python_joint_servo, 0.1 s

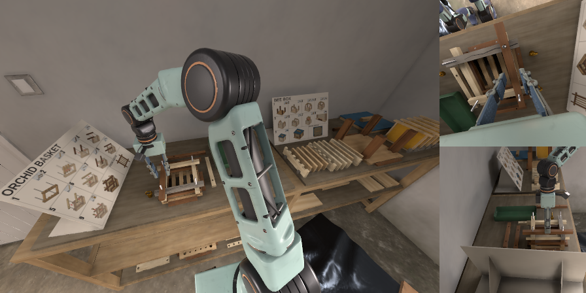R joints -15 29 23 92 -13 61 40, 468 273 137, 0 -1 -100, -3 100 -1, 37. Torso joints 304. Base. Camera 3 117 630, 75 -17 -64, -22 -98 0
arm.servo_j([-0.258, 0.510, 0.410, 1.614, -0.229, 1.068, 0.700])
arm.gripper.move(0.037)
torso.move(0.304)
base.move(0.000, 0.000, 0.000)

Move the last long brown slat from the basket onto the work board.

arm.servo_j([-0.258, 0.524, 0.406, 1.633, -0.230, 1.029, 0.702])
arm.gripper.move(0.000)
